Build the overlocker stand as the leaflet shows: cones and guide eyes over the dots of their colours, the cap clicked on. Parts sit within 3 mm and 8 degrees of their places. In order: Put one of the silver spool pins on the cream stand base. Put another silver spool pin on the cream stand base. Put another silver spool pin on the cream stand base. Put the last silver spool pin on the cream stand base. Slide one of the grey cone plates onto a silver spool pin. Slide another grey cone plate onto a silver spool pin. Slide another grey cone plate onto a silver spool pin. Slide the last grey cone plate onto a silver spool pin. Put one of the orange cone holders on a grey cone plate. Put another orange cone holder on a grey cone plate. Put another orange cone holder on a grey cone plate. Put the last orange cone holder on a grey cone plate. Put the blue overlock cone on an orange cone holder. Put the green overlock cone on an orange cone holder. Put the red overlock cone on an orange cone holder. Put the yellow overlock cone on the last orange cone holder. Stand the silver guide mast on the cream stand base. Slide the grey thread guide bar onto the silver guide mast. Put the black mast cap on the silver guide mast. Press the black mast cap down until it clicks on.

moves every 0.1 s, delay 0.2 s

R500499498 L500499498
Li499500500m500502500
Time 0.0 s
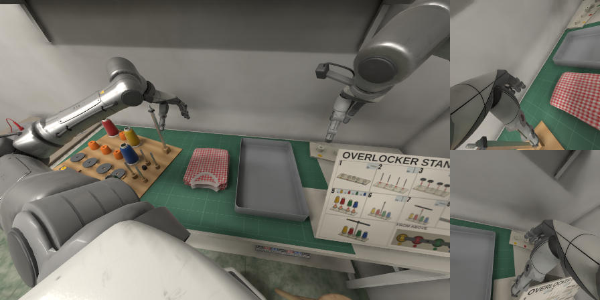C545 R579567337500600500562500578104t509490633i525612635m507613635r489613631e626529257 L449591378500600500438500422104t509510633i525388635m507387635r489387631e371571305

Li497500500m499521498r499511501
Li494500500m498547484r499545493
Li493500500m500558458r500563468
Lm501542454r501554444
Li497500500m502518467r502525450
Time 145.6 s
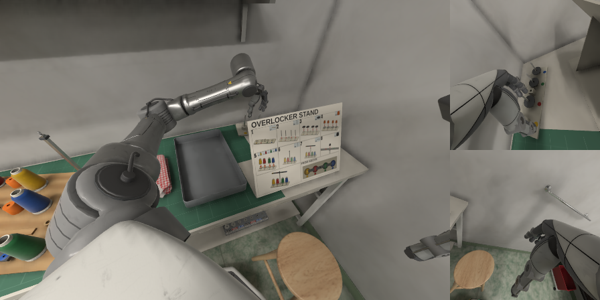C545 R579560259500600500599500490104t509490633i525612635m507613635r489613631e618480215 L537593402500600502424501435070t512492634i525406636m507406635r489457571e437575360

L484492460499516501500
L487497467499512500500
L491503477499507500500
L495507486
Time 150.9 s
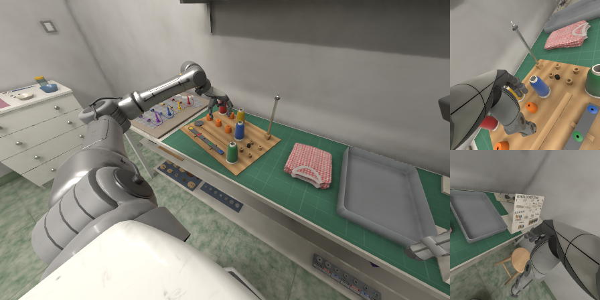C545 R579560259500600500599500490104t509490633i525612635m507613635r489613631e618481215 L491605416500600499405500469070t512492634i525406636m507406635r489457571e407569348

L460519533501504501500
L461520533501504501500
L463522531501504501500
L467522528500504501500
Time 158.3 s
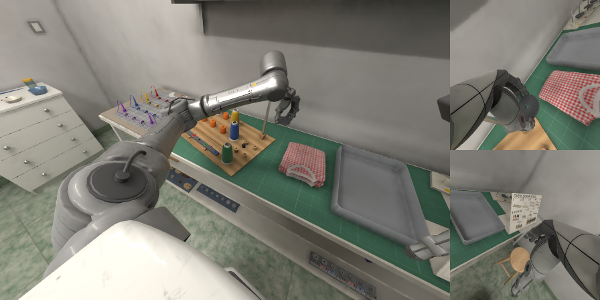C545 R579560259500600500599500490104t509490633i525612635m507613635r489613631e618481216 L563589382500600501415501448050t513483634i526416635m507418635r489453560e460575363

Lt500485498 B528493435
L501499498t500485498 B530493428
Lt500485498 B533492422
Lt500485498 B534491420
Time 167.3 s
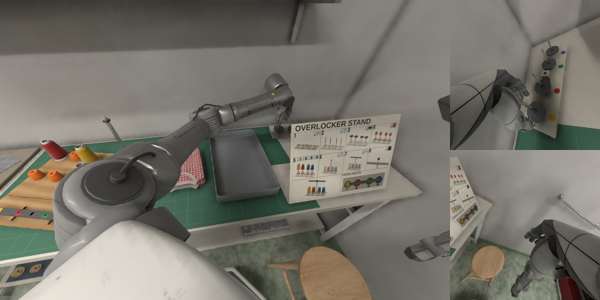C545 R579560259500600500599500490104t509490633i525612635m507613635r489613631e617480215 L577611419500600501422501437051t513483634i526416636m506416636r489457571e480577361

L483475459499518501500t500494500i500504500m500503500r500500499
L483482458499519500500t500499500i500500499m501500500r500500499e474496504
L483487458499519500500i500499500e475497503
L483490458498519501500r500500501
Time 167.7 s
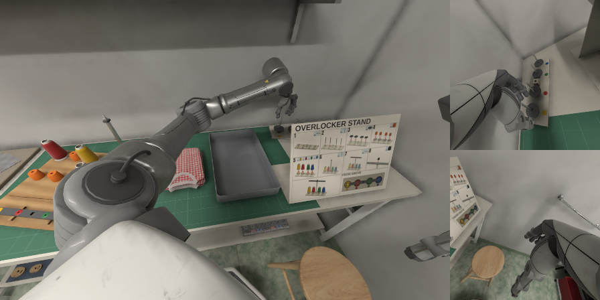C545 R579560259500600500599500490104t509490633i525612635m507613635r489613631e617480215 L572598406500600501412501453046t514480634i526419636m506418635r489457572e471575363

L485492462498518501500m500499500
L487496467499515501500t500501500
L491502475499509500500
L494508483
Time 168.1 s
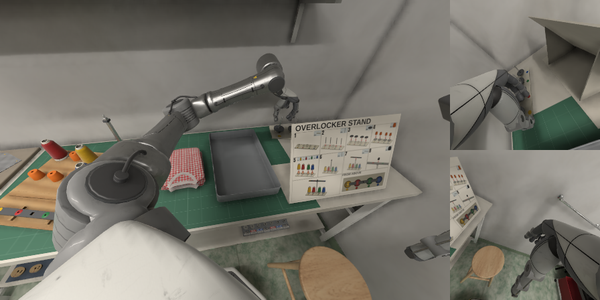C545 R579560259500600500599500490104t509490633i525612635m507613635r489613631e617480215 L564594388500600501402500480046t514480634i526418636m507418635r489457571e459574363

L497507491
L499502496
hold
hold
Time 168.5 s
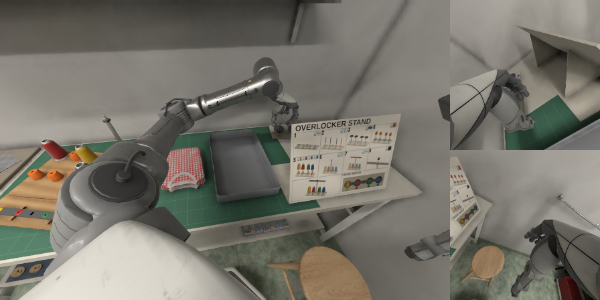C545 R579560259500600500599500490104t509490633i525612635m507613635r489613631e617480215 L562596383500600500401500485047t514480634i526418636m507418635r489457571e457576363

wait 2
B499500505
B496499515
B493498526
B490497536
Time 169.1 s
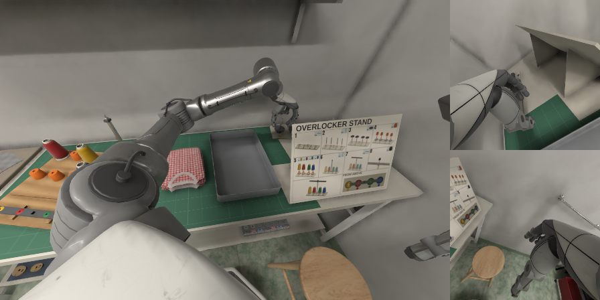C545 R579560259500600500599500490104t509490633i525612635m507613635r489613631e617480215 L562596383500600500401500485047t514480634i526418636m507418635r489457572e456576363

B487497546
B484496555
B482496563
B481495570
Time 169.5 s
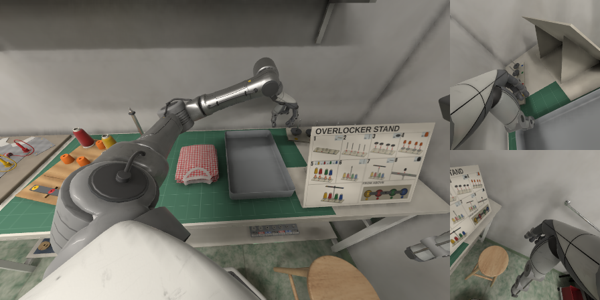C545 R579560259500600500599500490104t509490633i525612635m507613635r489613631e617480215 L562596382500600500401500485047t514480634i526418636m507418635r489457572e456576363

B480494575
B478493580
L500499498 B477494582
B477494583
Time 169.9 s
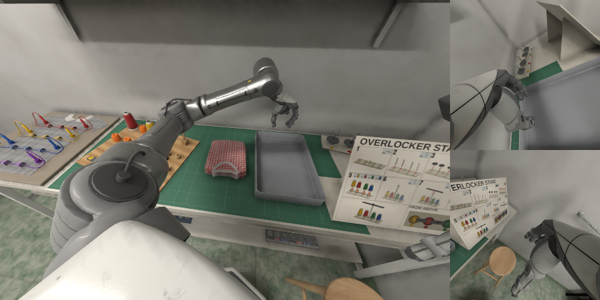C545 R579560259500600500599500490104t509490633i525612635m507613635r489613631e617480215 L562596382500600500401500485047t514480634i526418636m507418635r489457572e457576362

B477494583
B478493581
B479494578
B480494573
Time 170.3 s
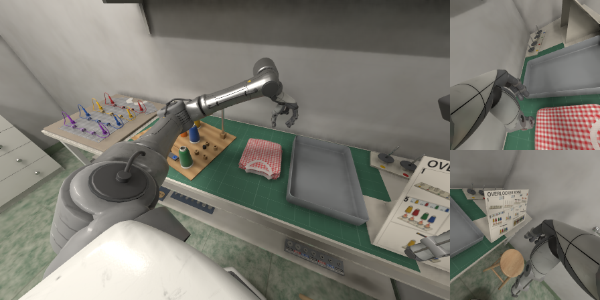C545 R579560259500600500599500490104t509490633i525612635m507613635r489613631e618480215 L562596383500600500401500485047t514480634i526418636m507418635r489457572e457576363

B482495567
B484495559
B486496551
B488497542
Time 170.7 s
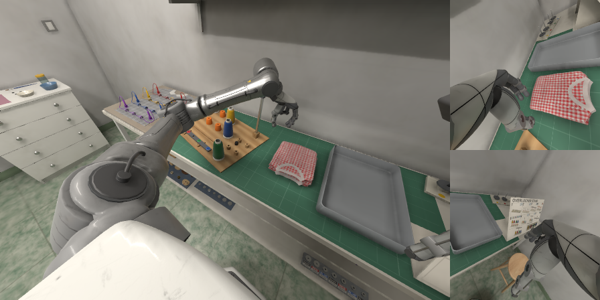C545 R579560259500600500599500490104t509490633i525612635m507613635r489613631e618480215 L562596383500600500401500485047t514480634i526418636m507418635r489457572e457576363

B491498532
B494499521
B497500510
hold
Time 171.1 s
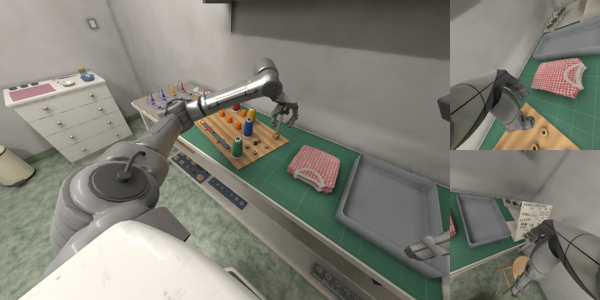C545 R579560259500600500599500490104t509490633i525612635m507613635r489613631e618480216 L562596383500600500401500485047t514480634i526418636m507418635r489457572e457576363

hold
hold
hold
hold
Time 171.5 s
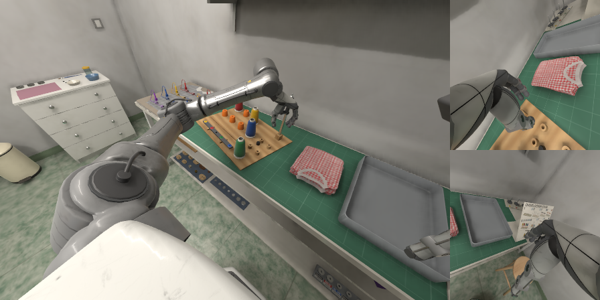C545 R579560259500600500599500490104t509490633i525612635m507613635r489613631e617480215 L562596383500600500401500485047t514480634i526418636m507418635r489457572e457576363

hold
hold
L497493503
L493489508
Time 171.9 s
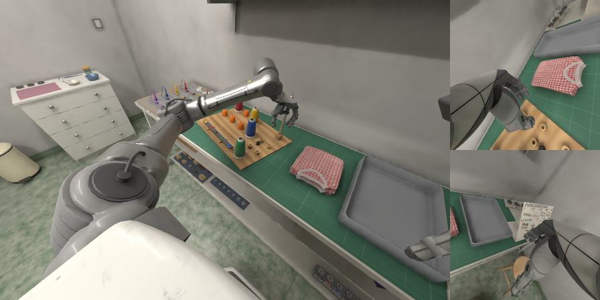C545 R579560259500600500599500490104t509490633i525612635m507613635r489613631e617480215 L562596383500600500401500485047t514480634i526418636m507418635r489457572e457576363

L485492518500502500500
L477499528500504500500
L471506537500505500500
L468510542500506500500
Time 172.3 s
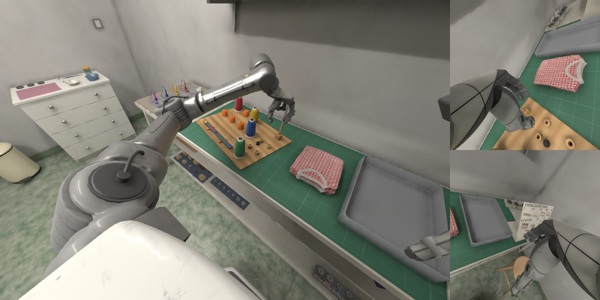C545 R579560259500600500599500490104t509490633i525612635m507613635r489613631e617480215 L556594390500600500401500488047t514480634i526418636m507418635r489457572e453574363

L466511544500507500500
L466511544501507500500
L466511544501506500500
L467512543501506501500
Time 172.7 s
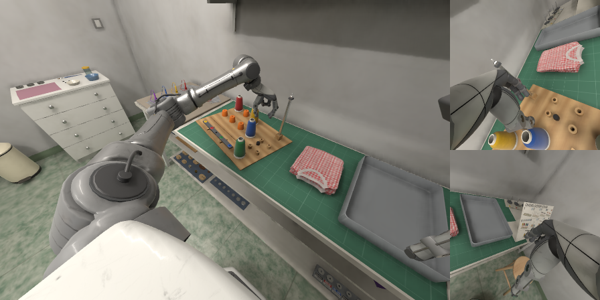C545 R579560259500600500599500490104t509490633i525612635m507613635r489613631e618480215 L543599408500600500400500498047t514480634i526418636m507418635r489457572e448573363

L468517541501506501500
L471523539501505500500
L476533531500504500500
L483539522
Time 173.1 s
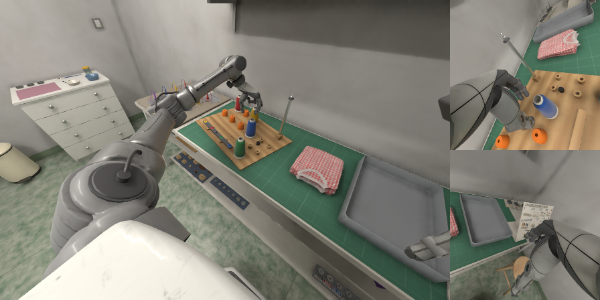C545 R579560259500600500599500490104t509490633i525612635m507613635r489613631e618480215 L529607426501600500400501506047t514480634i526418636m507418635r489457572e452571363

L490537511501501501500
L496529504
L499516500
L500506498
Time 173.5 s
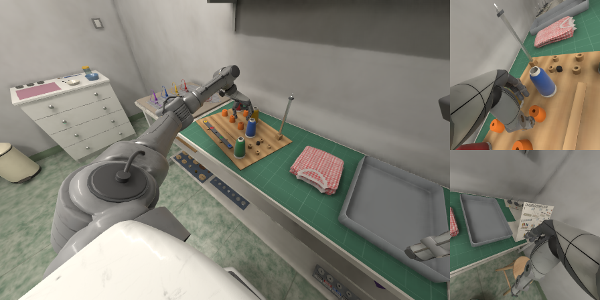C545 R579560259500600500599500490104t509490633i525612635m507613635r489613631e618480215 L524622433501600499400501509047t514480634i526418636m507418635r489457572e457575363

hold
hold
hold
L501506498
L501514498501500501500t500499500i500502500m500502500
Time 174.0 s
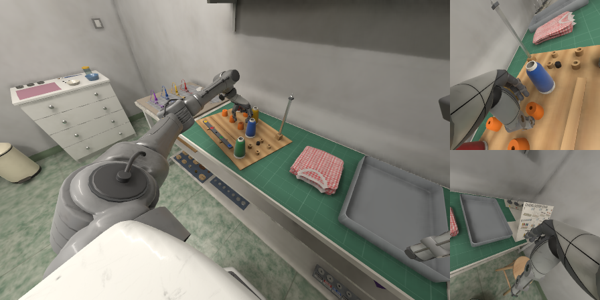C545 R579560259500600500599500490104t509490633i525612635m507613635r489613631e618480215 L524623433500600500400500509047t514480634i526418636m507418635r489457572e457576363

L500518498t501496501i500505500m500505500
L500516498i500505500m500505500
L500509498t501496500i500506500m500505500
L500503498t501495500i500506500m500505500
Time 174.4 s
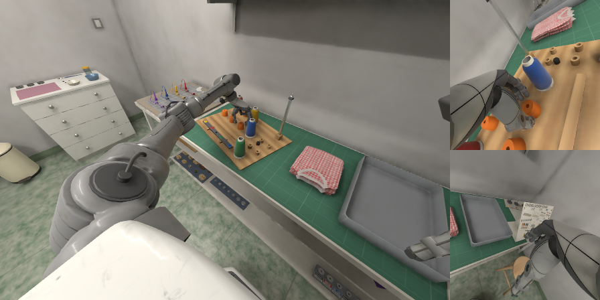C545 R579560259500600500599500490104t509490633i525612635m507613635r489613631e618480215 L524630433499600500400499509041t514478634i526421636m507421635r489457572e458579362

Lt501495500i500506500m500505500
Lt501496500i500506500m500505500
Lt500501500i500501500m500505500
Lt500498500i500502500m500501500
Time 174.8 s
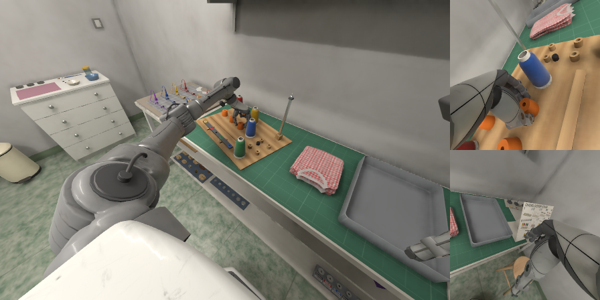C545 R579560259500600500599500490104t509490633i525612635m507613635r489613631e618480215 L524631433499600500400499509031t514474635i526427636m507427635r489457572e458580362

Lt501491498i499504499m500502499r500500499
Lt502485497i499507498m500503498r500500497
Lt502482496i499509498m499506498
Lt501484496r500500497
Lt501484496m500507497r500500497
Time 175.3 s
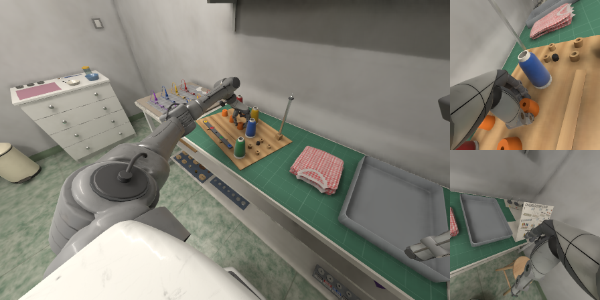C545 R579560259500600500599500490104t509490633i525612635m507613635r489613631e618480215 L524632433499600500400499509029t515473634i526428636m507428635r489457570e458580362

Lt501484496i498510497r500500497
L500497498t501485496r500500497
L500489498t501485496m499506498r500499497
L500479497t501484496r500499497
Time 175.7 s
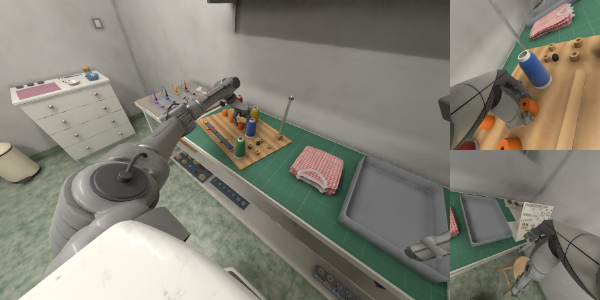C545 R579560259500600500599500490104t509490633i525612635m507613635r489613631e618480215 L524631433499600500400499509028t515473634i526428636m507429635r489457566e458580362

L500465494t501484496r500499497e493485504
L499454488t501484496
L497450478500502499500t501484496r500499498
L495453467499503499500t501484496
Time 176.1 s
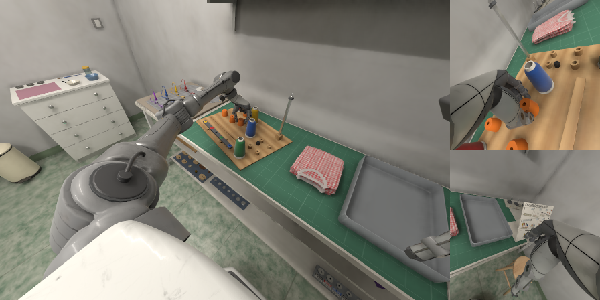C545 R579560259500600500599500490104t509490633i525612635m507613635r489613631e617480215 L524619431499600501400499509028t515473634i526428636m506429635r489455562e453575363

L494459458499504500500t501484496r500498499
L494466451499504500500t501484496
L493472447499505500500t501484496
L493475446499505500500t501484496e468492492
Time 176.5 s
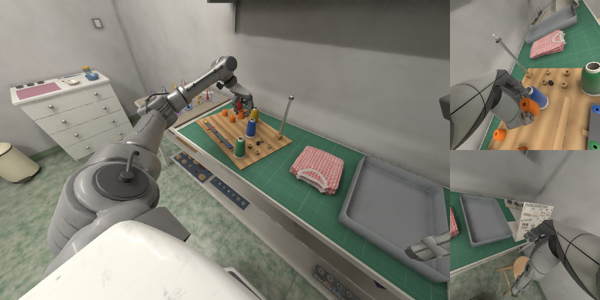C545 R579560259500600500599500490104t509490633i525612635m507613635r489613631e618480215 L522602415500600501401499513028t515473634i526428636m506429635r489453560e438571361

L493476445499505500500t501484496
L493475445499505500500t500484496
L493476445499505500500t500484496
L493476445498505500500t500484496
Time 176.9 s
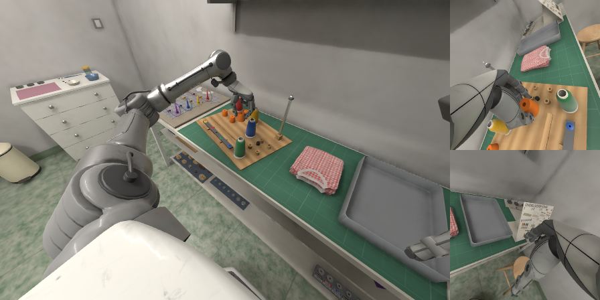C545 R579560259500600500599500490104t509490633i525612635m507613635r489613631e618481215 L519592393499600502402499520028t515473634i526428636m506429635r489453560e425568357

L493475445498505500500t500484496
L492475445499506500500t500484496
L493476445499506500500t500484496
L493476445498505500500t500484496
